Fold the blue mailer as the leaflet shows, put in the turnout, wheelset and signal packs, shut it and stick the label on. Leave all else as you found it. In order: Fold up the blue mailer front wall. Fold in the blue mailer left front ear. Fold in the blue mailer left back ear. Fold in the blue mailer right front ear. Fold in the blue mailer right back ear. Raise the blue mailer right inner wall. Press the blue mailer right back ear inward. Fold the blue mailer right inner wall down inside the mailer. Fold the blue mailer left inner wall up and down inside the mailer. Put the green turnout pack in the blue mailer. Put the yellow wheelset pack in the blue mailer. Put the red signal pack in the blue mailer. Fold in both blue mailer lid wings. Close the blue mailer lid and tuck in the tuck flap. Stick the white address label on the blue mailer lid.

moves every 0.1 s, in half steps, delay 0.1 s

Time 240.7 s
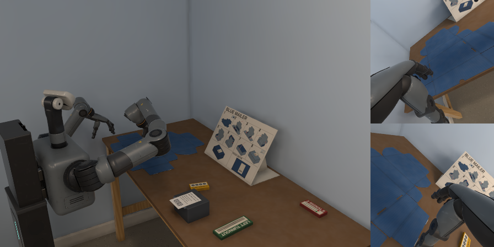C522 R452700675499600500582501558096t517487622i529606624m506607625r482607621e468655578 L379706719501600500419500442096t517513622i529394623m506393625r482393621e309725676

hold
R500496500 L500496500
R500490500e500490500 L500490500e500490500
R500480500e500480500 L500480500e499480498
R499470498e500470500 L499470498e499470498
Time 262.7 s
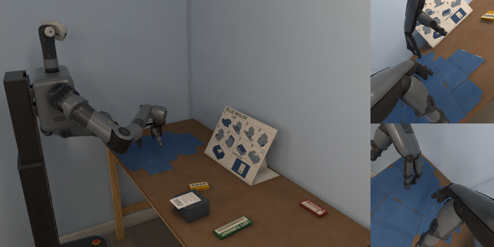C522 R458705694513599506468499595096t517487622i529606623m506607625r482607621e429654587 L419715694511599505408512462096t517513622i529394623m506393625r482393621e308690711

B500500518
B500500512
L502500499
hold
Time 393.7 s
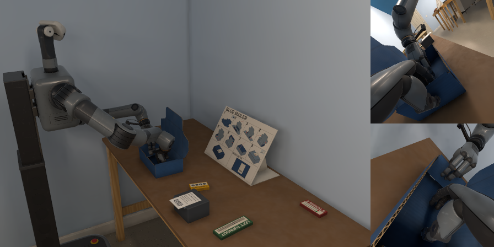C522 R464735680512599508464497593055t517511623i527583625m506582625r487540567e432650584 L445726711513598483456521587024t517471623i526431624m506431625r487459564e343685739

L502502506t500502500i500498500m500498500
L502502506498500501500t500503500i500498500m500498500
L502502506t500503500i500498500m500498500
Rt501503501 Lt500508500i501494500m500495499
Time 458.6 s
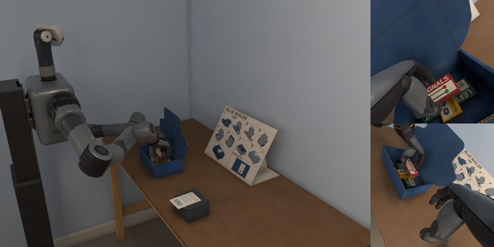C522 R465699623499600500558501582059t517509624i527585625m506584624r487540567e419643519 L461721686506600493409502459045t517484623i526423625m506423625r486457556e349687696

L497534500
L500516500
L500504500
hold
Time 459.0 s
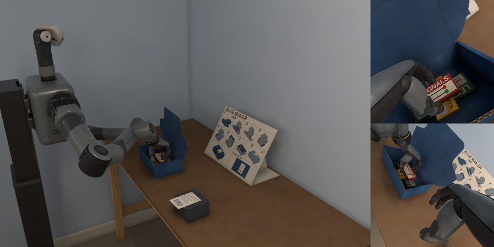C522 R464699623500600500558501582059t517509624i527585625m506584624r487540567e419643519 L461727686506600493409503459045t516484623i526423625m506423625r486457556e347687695

hold
Lt500492499i501504500m499504499
Lt500497500i500501500m500501500
Lt500501500i500499500m500499500
Lt500501500i500499500m500499500
Lt500502500i500498500m500498500
Lt500502500i500497500m500498500
Lt500505500i501495500m500494500r500501502
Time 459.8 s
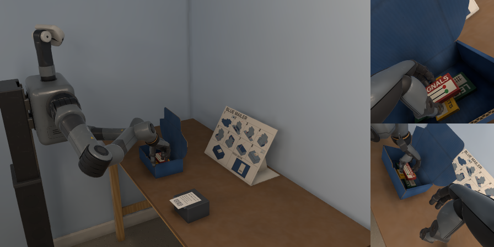C522 R465699623499600500558501582059t517509624i527585625m506584624r487540567e419643519 L461727686506600493409503459049t516487623i526421625m506421625r486457556e347688695

Lm500495500r500501505
Lt500503500m500497500r500501505
Lr500501505
Lr500501505
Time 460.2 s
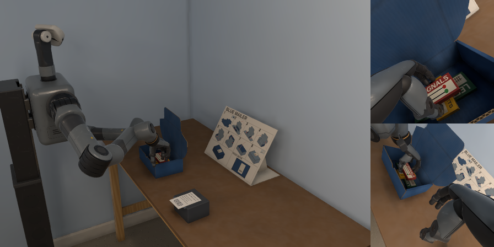C522 R465699623500600500558501582059t517509624i527585625m506584624r487540567e419643519 L461727686506600493409503459058t516491623i527416625m506416625r487459561e347687695

Lt501500500r500501505
hold
hold
R521466524504516502500t500506500i499494500m500495500 L500472500t500493500i500505500m500506500
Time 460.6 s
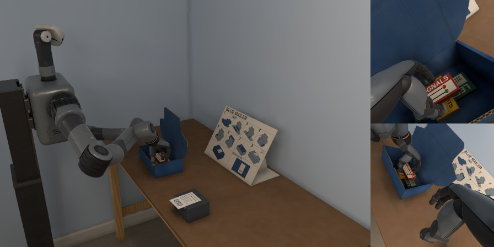C522 R465699623500600500558501582059t517509624i527585625m506584624r487540567e419643519 L461727686506600493409503459058t517491623i527416625m506416625r487460566e347687695

R542434548508530504500t500511500i499489500m500489500 L500440500t500488500i499511500m500511500
R553422560508536504500t500512500i499488500m500488500 L495420506500498500500t500488500i499512500m500512500
R555426561506538505500t500511500i499490500m500489500 L485416517t500494500i499507500m500504500
R554428564508538504500t500503500i500495500m500495500 L467416530498496501500t500491499i500504499m500505499r500500499e490494523
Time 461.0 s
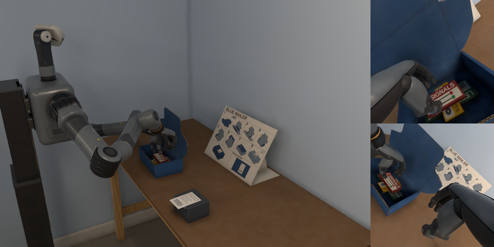C522 R473686633497600505574499568038t517519624i526573625m506574625r487540567e426648527 L460714687506600493409503458037t517480623i526427625m506427625r487460567e348687696

R555436566508538504500t500502500i500497500m500497500 L456422541497496500500t500501500i500503500m500503500r500500501
R560454572508538504500t500501500i500498500 L450426550497496500500t500498500m500504500r500500501
R564474577508538504500t501513497i499493498m500493498r500500498 L452428552496494501500t501493499i500505500m500504499r500500499
R562512574507536502500t500502500i500499500m500499500r500499500 L456428554496494501500t502476494i499512497m500511496r500500497
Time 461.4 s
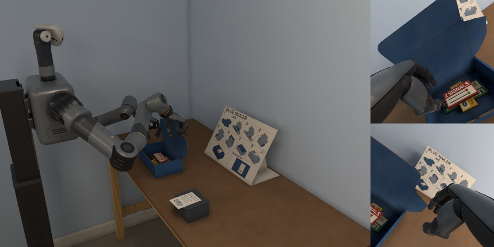C522 R486675649495599512590500544030t517523624i526569625m506569624r487540567e438653546 L451697696507599491411503455031t517477623i526430625m506430625r487460567e344686701

R555544561507534502500i500501500r500500501 L460428556497494500500t500501500i500501500m500501500r500500499
R532538536506522501500m500503501r500500501 L465426560498494501500t499506502i500496501m500497502r500500501
R511516511 L467424563498494501500m500494502
L475426567497496500500
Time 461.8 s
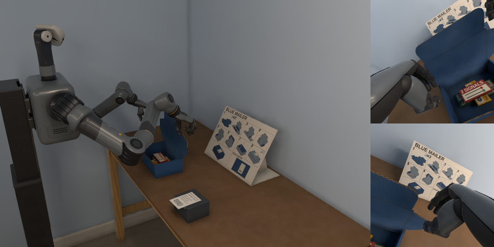C522 R495680660495599516597501525027t517525624i525568624m506568624r487540567e443657562 L443682709508599490413502451024t517473623i525433625m506432625r487460566e342685705

L488432570497496500500i500499500
L513450573497494500500
L540472572497494500500
L564504554497494500500
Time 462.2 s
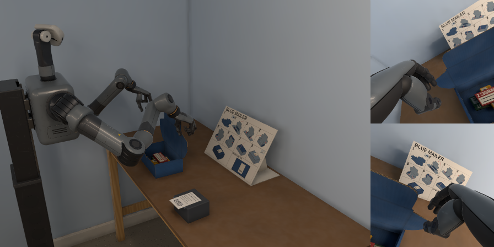C522 R495680660496598517597500525028t517524624i525569624m506569624r487540567e443657562 L442669724509599487415501448028t517475624i526431625m506431624r487460567e348681711

L577534532497494500500
L583554512499494498500
R499498498 L575558503499494498500
L547538499
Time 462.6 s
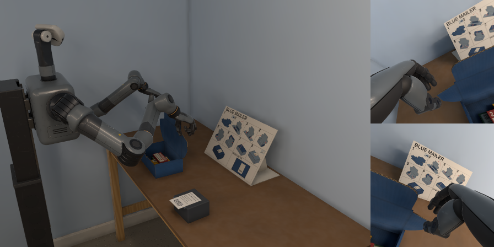C522 R495681660496599517597500525028t517524624i525569624m506569624r487540567e443657562 L459677730509599486417499444028t517475624i526431625m506431624r487460567e357676713

hold
L500502497
hold
hold
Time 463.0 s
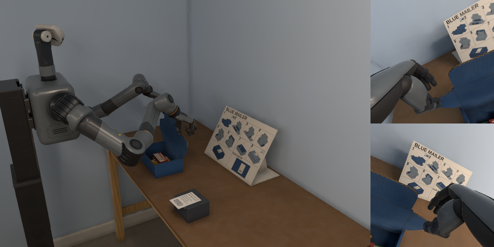C522 R495680660496599517597500526028t517524624i525569624m506569624r487540567e443657562 L463680730509598485418500443028t517475624i526431625m506431624r487460567e360676712

hold
L503502500
hold
hold
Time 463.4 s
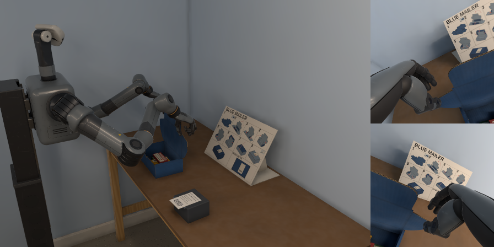C522 R495680660496599517597500526028t517524624i525569624m506569624r487540567e443657562 L463680730510598486418500443028t517475624i526431625m506431624r487460567e360676712

hold
R498520501t500506500i500496500m500495500 L498520497500500497500t500494500i499506500m500505500
R497540502 L496540495502500496500
R497550502t500506500i500496500m500495500 L495550494502500496500t500494500i499506500m500505500
R496544505t500505500i500496500m500495500e492510496 L495544494502500496500t500494500i499506500m500505500
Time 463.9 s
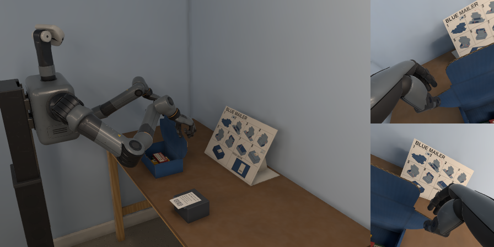C522 R495685660496599517597500525021t517528624i525566624m506565625r487540567e442659562 L463684730511598486418501443020t517471624i525435625m506434624r487460567e357678711

R497528502t500504500i500496500m500495500 L498528497t500495500i499506500m500505500
Rt500504500i500496500m500495500 Lt500495500i499507500m500505500
Rt500504500i500496500m500495500 Lt500494499i499507499m500505500
Rt500505500i500496500m500495500 Lt500494499i499507499m500505500
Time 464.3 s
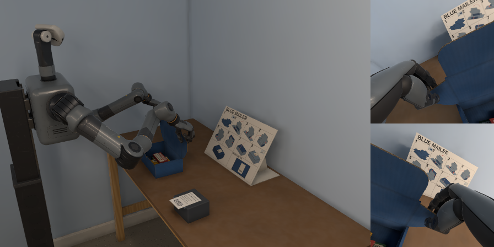C522 R494691661496599517597500526011t517533624i525561624m506560625r487540567e441660562 L462690729513598487418503443008t517465624i524442625m506440625r487460567e354680709

Rt500505500i500496500m500495500 Lt500495500m500505500
R496500498500500497500t500505500i500495500m500499500 L496500498500500497500t501500500i500501500m500501500
R477502490506500485500t500500499i500495500 L480504490506500488500t501494498i500502499m500502499r500500499
R454508480512500473500i500495500 L461508482511500479500t502488495i500505498m500505497r500500497
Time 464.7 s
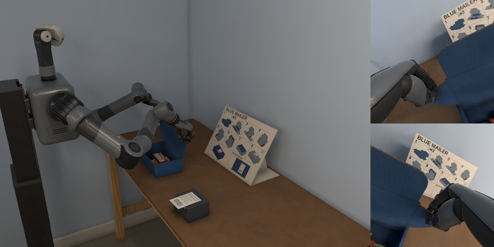C522 R494691661496599517597499526003t517537624i524557625m506556625r487540567e440660561 L462690729513598487418504443001t516463624i524447625m506444625r487460567e354680709

R441516472516500468500t500505498i500499499m500496498 L448516475514500472500t502484494i499508497m500507496
R439522473516500465500t501511497i500497498m500493497r500500498 L442524474514500466500r500500497e388530460
R442528477516500465500t501517495i500494497m500491496r500500497 L443532475514500466500i499509497m500507497r500500497
R446534479516498465500i499492497r500500497 L447536477514500466500r500500497
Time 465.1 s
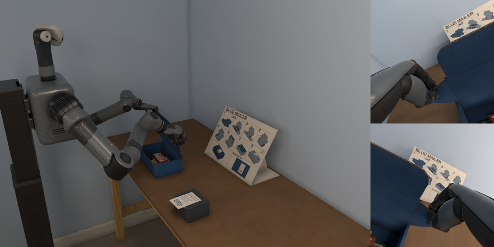C522 R484693656518595527594475524000t517539623i524555624m506556625r487540566e430666550 L453692725533594496421526445000t517460623i524447625m506445624r487460564e335687702

R453538481516498465500r500500497 L453544481514500466500t501486495r500500497
R459544483516500465500r500500497e434524467 L459550483516500468500
R463548485517500467500r500500497e442520477 L463554485516500468500r500499497e439502401
R465552487516498468500r500500497e448518482 L466558486514500466500
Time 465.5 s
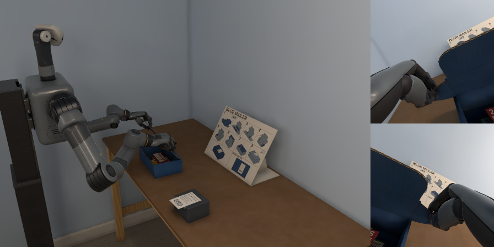C522 R475699651542583538584449519000t517540623i524554624m506556625r487540562e416672540 L444698720556583507431551449000t517461623i524447625m506445624r487460560e315689686

R470560487514498466500e460516493 L472566486514500466500
R476562491514500469500t503516495i500494498m500490496r500501497e475514504 L477570490514500469500i499507497r500499498
R488544497509500486500e488510507 L488552494506498485500
R504518502504502505500t505517494i500497499 L504524502495496504500
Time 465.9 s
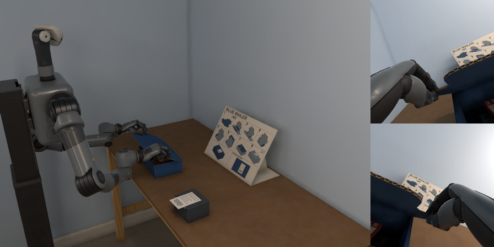C522 R468708649561564546567427512000t515539624i524552624m506559626r487540559e407675539 L437707718575564516447573457000t515462623i524449624m506441625r487459557e313688658

R519488508495504524500t504517493i500497498m500487495r500501499 L519492511485496519500
R527468512492506536500 L527470515477494530500t505485494i500505498m500512495r500499500
R532462516493510540500 L532466516474490532500m500513495
R532464516495512539500e523508530 L532468516473486531500e518506619
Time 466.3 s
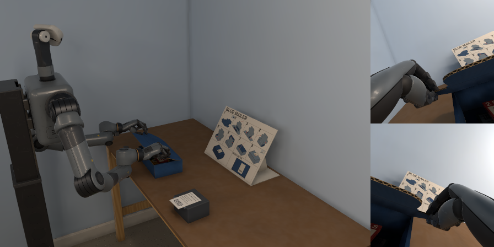C522 R470705649555571544575435511000t515539623i524552623m506558626r487542557e406676539 L439704718569571513443565451000t515461623i524448624m506442625r486458556e312689666

R531464514496514538500e534506537 L531466514473486528500e541504597
R527466515497516535500e534506544 L529466511475486527500e559504568
R523474513498518534500 L526474508477482525500e567502545
R518480514500520533500 L521480504477480523500e569502525
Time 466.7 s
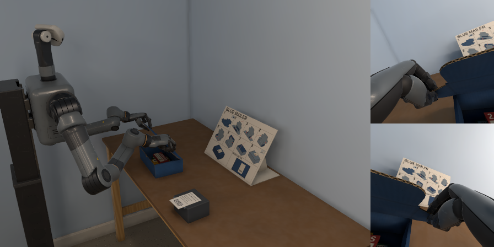C522 R476698652537585537591458504000t515539623i524552623m506557625r487542557e412678547 L445698721553585503437542434000t516462623i524448624m506444625r486457556e319690686

R515484513502522532500 L518484501477478520500e566498527
R513484513500524530500 L520486500476476518500e567494529
R509486516502526529500 L519488498476476518500e564488531
R508488517503526528500t504515495i500494498m500490496r500501499 L516488495477474515500t505485495i499506497m500509495e561488524
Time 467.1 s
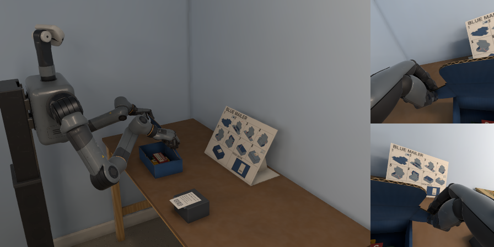C522 R479695654522592532598481490000t515540623i524553623m506557626r487542557e416680558 L449695722539592496444520419000t515461623i524448624m506443625r486457556e333690693

R505492516505526526500 L515490493477472515500e557486525
R501492514505528526500 L514492492477472513500e557486515
R501494514505530524500 L513494490479472511500e552488505
R499496516507532522500 L510494487479470511500i499509497e548486506
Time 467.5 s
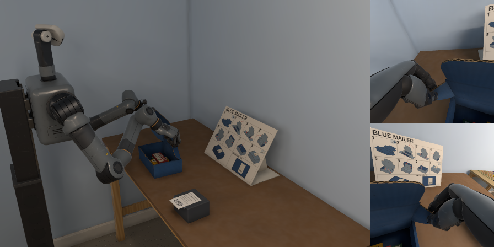C522 R480693657509594532596501471000t515540623i524554624m506556626r486543556e419682571 L451693721530594486461499408000t516460623i524446624m506444625r486457556e345687698

R497496515507532520500 L509496486479470509500e543484507
R495498514507532520500t502514495i499491497m500493497 L509496486479470506500e537486509
R493500513511532517500e497500542 L506498485480468503500e529490505
R490500513513534513500e504496525 L504500482483466501500i499511496m500506497e520490507
